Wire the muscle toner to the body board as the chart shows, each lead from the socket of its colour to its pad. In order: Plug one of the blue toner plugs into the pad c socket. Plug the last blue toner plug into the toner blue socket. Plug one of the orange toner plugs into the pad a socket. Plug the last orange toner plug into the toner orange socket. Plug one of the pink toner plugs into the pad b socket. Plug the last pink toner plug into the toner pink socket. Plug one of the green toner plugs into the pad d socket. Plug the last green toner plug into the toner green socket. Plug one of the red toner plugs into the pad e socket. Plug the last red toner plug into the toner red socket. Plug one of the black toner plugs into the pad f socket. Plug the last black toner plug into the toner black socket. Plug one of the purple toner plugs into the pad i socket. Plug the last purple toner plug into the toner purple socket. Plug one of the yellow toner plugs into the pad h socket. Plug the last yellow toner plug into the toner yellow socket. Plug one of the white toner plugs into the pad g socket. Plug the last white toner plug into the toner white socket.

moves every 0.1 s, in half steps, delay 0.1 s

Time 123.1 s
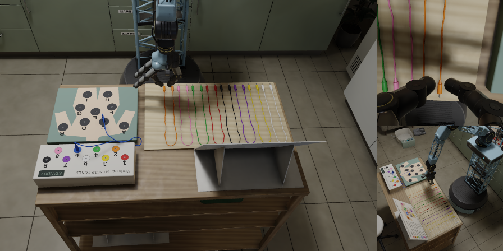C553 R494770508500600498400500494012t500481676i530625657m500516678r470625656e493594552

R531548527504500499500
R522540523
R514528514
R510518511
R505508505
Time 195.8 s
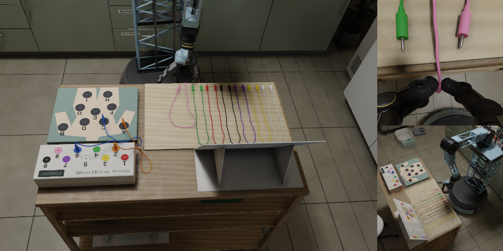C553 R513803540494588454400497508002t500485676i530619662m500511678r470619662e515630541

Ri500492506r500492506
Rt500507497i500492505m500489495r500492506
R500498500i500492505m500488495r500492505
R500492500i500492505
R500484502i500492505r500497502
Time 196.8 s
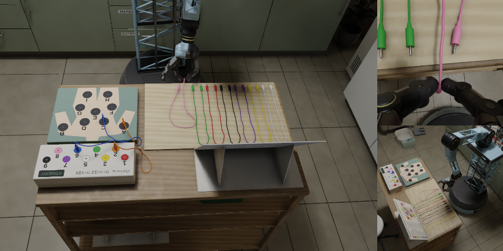C553 R513790541494588454400497508001t500486675i530597675m500510678r470602673e514617545

R485420496e485410533
R478416489r500499500e474406537
R471416482r500499500e466406542
R464418476r500498501e459406545
R457420471e453412546
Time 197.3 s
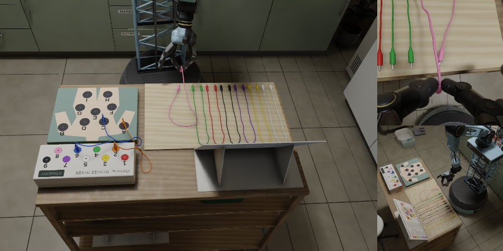C553 R508770538494588454400497507001t500486675i530595676m500510678r470598675e508596553

R447426462r500497501e446422543
R440436457500498500500e442434540
R434450454498498498500e436452531
R429460451496498499500e433466523
R425472447494498501500e429482512
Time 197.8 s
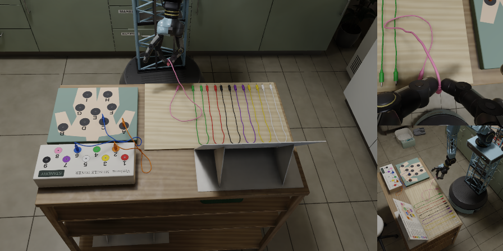C553 R492752527495588453400498506001t500486675i530595676m500510678r470595676e493577564

R420482444492498501500e426494504
R418490443492498499500e421504499
R415496441492498499500e418512495
R413500441492498499500e416516493
R413502441492498499500e416520497
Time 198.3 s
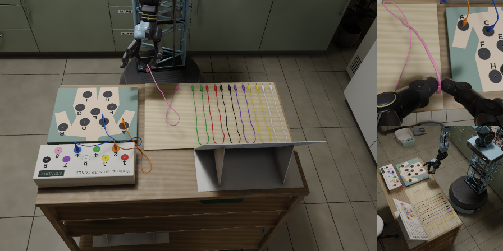C553 R467749510496584446400497504001t500486675i530595676m500510678r470595676e468576565

R413502441490496500500e417522499
R413500441490496500500e419522503
R413500441490498500500e420524505
R415500441490498500500e418526507
R415500441492498499500e418528509
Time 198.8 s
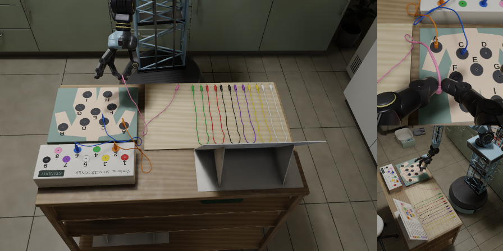C553 R443749494497579439400498502001t500486675i530595676m500510678r470595676e447583567

R413500441492496499500e419530511
R413500441490496500500e419534513
R414502443489498498500e417538516
R415500441489498498500
R415500441490496500500
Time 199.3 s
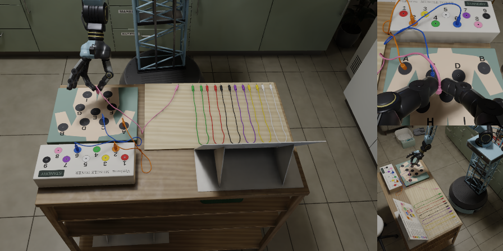C553 R419749477499574433400498499001t500486675i530595676m500510678r470595676e425592571

R416502443492496499500
R420506444492498499500
R427512449492498499500
R438520453492498499500
R445530460
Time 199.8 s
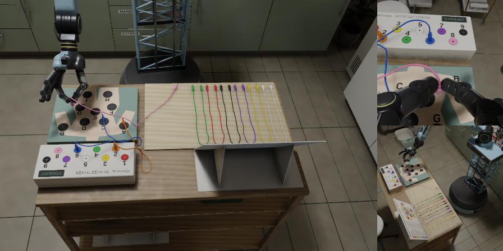C553 R399751464501570429400498497001t500486675i530595676m500510678r470595676e407604576

R454538467496500501500e460568503
R468542475496500501500e471562499
R477542482e479556495
R486538488e487544494
R490532491e493534493
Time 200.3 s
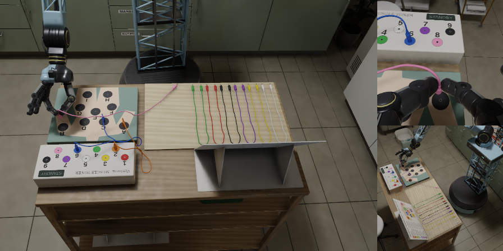C553 R389761457501569427400498496001t500486675i530595676m500510678r470595676e396622578

R495522495e497524494
R495514497e499514496
Re500506498
R500502500e500504498
Re502500498
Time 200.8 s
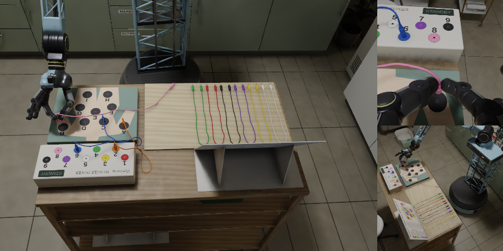C553 R387766456501568427400498496001t500486675i530595676m500510678r470595676e394628578

hold
hold
hold
hold
hold
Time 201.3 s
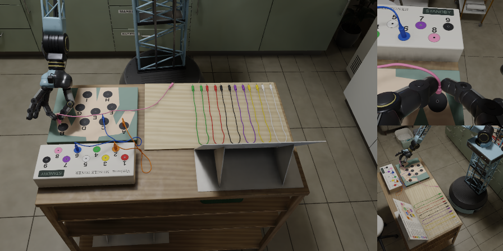C553 R387766456501568427400498496001t500486675i530595676m500510678r470595676e394628577

R501504504
R499512506500498500500e494510503
R498522511e489520506
R498526514500498498500e489520506
R500524512e490520504
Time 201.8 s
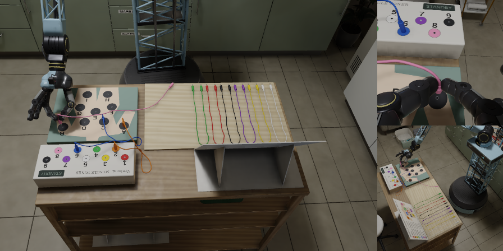C553 R387770458502568427400498495001t500486675i530595676m500510678r470595676e393631578

R501520504
R500518500
R500514500
R500512502
R500508500
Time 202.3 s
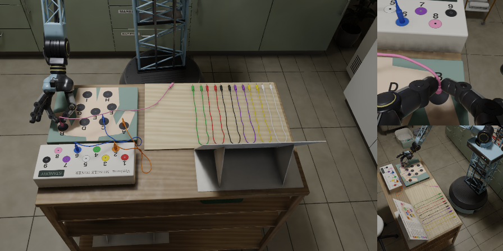C553 R387775459503568427400499495001t500486675i530595676m500510678r470595676e392635578

hold
hold
hold
R502502502
R502504502498502500500
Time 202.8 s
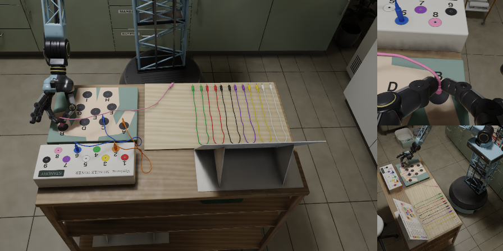C553 R387775459503568427400499495001t500486675i530595676m500510678r470595676e392635578

R500510502
R500514500498500500500
R500518500
R500518500
R500522502
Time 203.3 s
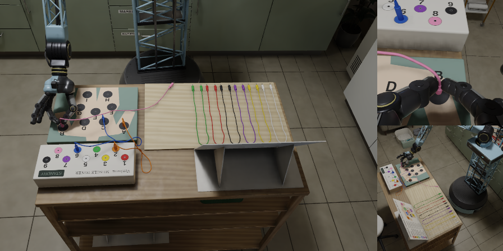C553 R387777458502567425400498495001t500486675i530595676m500510678r470595676e392637577

R500524502
R500524502
R500520502
hold
R500520502
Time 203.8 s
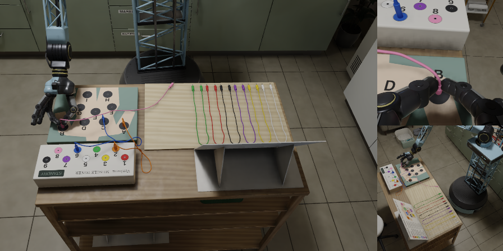C553 R387779458502566425400498495001t500486675i530595676m500510677r470595676e392639576

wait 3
R500510502
R500502502t500507498m500489496
R502500502t500503499i500508497m500494497r500507496
Rt500497500i500517491m500503499r500517491
Rt500492501i500522487m500509501r500523487
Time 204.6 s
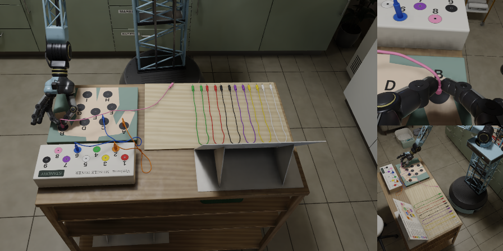C553 R387778459502567426400498495002t500485675i530596675m500510678r470596676e392638577

Rt500492501m500510501r500520487
Rt500493501i500515489m500509501r500514489
Rt500497500i500509492m500504500r500509493
Rm500501500
hold
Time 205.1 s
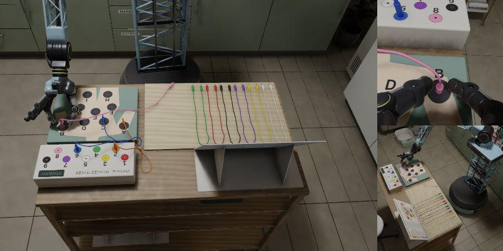C553 R387778459502567426400498495020t500477676i530623659m500521678r470624657e392638576

hold
R499494506
R499486516r500502498
R500470524
R503454528
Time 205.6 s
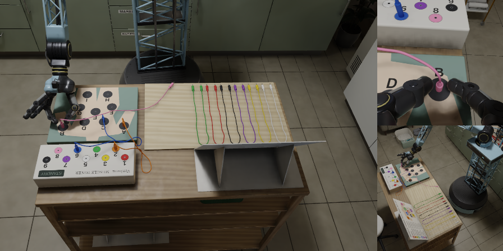C553 R387776461502567426400498495020t500477676i530624657m500521678r470623659e392633578

R506436527
R512422522e515420516
R514416514e519418517
R516418510e514428522
R513436506e507446521
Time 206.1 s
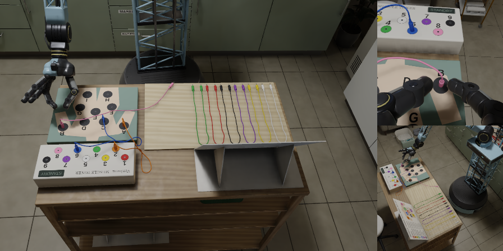C553 R389759467502567426400498496020t500477676i530624657m500521678r470623659e395617581

R509458505e505466515
R504482501e500486510
Re497498505
hold
hold
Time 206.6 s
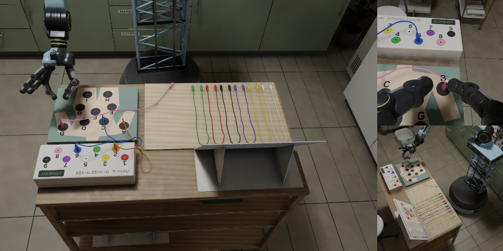C553 R391749468502567426400498495020t500477676i530624657m500521678r470623659e397608584

hold
Rt500490504m500510503
Rt500470507m500532506
Rt500444504m500552503
Rt500439497m500554498
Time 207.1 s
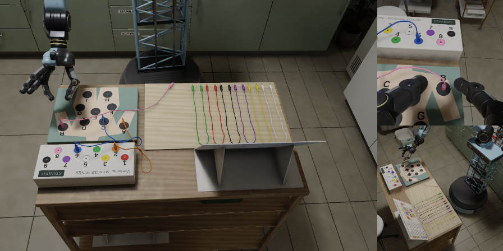C553 R391749468502567426400498495053t500462681i530624657m500539683r470623659e397608585

Rt500457495m500542494
hold
Rt500488496
Rt500492497
Rt500497498m500499499r500502498
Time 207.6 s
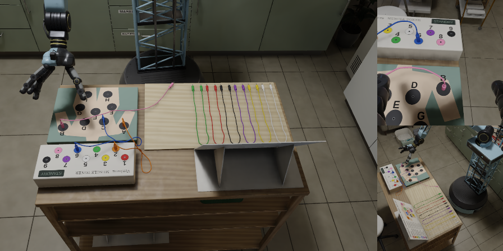C553 R391749468502567426400498495152t500410677i530624657m500590678r470623659e397608585

R507500503502502500500t500503499m500495500
R513498508t500508500m500492500
R527498514506504501500t500510500m500491500
R535498519508506501500t500510499m500490499
R546496521514510500500t500509499m500490499
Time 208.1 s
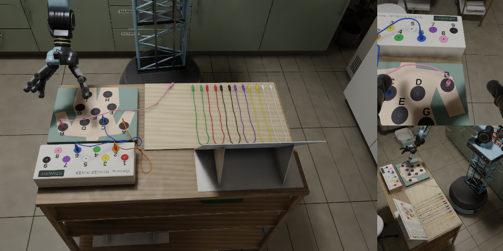C553 R395749470501569428400499498140t500417677i530624657m500580679r470622659e401605582

R555498527520512499500t500507499m500489499
R564496532522514498500t500506500m500489500
R571496535522514498500t500506500m500489500
R575496536522512498500t500507500m500489501
R575498538522512498500t500508499m500489500
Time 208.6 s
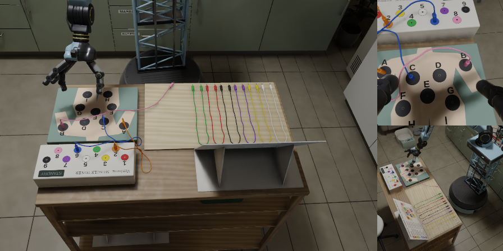C553 R411749479495580441400501509113t500427676i530624657m500564678r470622659e422592573

R573498539522512500500t500508499m500488500
R575498538522512500500t500508500m500488500
R575498538520512499500t500509500m500488495
R573498537520512497500t500509500m500488490
R571502537520510497500t500510500m500489486
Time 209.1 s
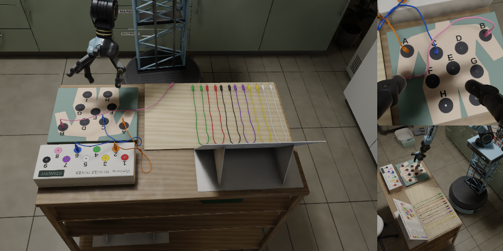C553 R433749490491591459402500522080t500440676i530624657m500543673r470622659e452581566

R573506537518510497500t500510500m500490487
R571510535518510497500t500510499m500490491
R566514534516510497500t500510495m500490496
R564518534515508495500t500511490m500490499
R564522534515508495500t500511485m500495500
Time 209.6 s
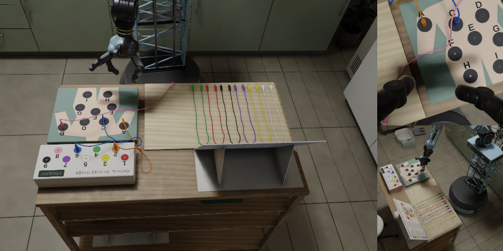C553 R450752499491596472405500530052t500453673i530624657m500529660r470622659e467579563

R562526532515510495500t500510486m500495500
R562528532515510493500t500510491m500496500
R562526532513510494500t500508496e529514489
R560526533513510496500t500507499
R560528533513510496500t500506501
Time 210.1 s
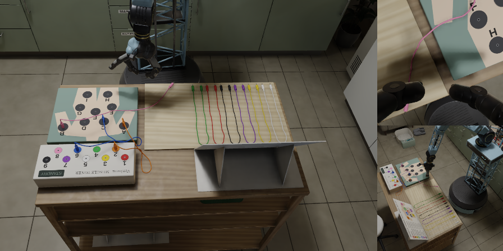C553 R467759509494599485408501539030t500469657i530624657m500522660r470622659e478582560

R562528532513510494500t500506501
R560526533511508494500
R558526533510508496500t500500499m500498499
R557528529510506496500t500501499i500497503m500495498r500500499
R551526526508506497500t500502500i500501500m500501500r500503497
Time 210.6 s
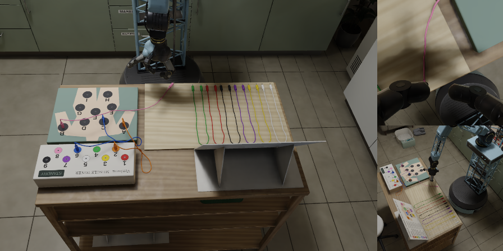C553 R486767518498600497412500547022t500474658i530624657m500520660r470621660e490588555

R540526524506506497500r500505496
R534524521504504497500i500501499m500503501r500503497
R527524514r500504496
R518524511
R511522508500502500500
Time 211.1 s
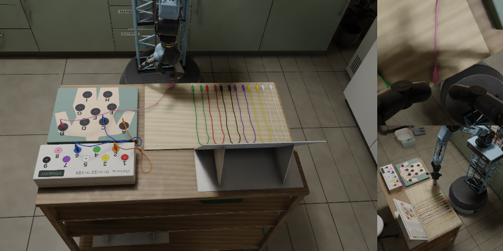C553 R494774523500600500413500550022t500476658i530624657m500521660r470623658e495592553

R509520507
R507522505
R507522505
R507520503
R507518503
